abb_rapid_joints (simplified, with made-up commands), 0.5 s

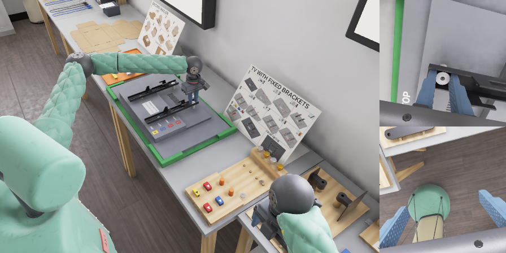R joints 104 68 -79 134 -70 103 -112, 519 -293 290, 0 0 -100, 0 -100 0, 110. L joints 96 64 -100 93 92 -85 -62, 805 508 79, 0 0 -100, -100 0 0, 21. Torso joints 574. Camera 161 -462 1019, 39 61 -69, 84 -54 0
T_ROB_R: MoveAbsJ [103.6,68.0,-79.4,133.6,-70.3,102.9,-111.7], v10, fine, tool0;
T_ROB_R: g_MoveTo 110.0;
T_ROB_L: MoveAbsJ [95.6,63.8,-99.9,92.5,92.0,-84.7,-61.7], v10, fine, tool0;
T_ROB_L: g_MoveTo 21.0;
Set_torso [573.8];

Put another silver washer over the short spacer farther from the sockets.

T_ROB_L: MoveAbsJ [96.1,63.9,-99.4,92.6,92.4,-85.7,-61.7], v10, fine, tool0;
T_ROB_L: g_MoveTo 31.0;
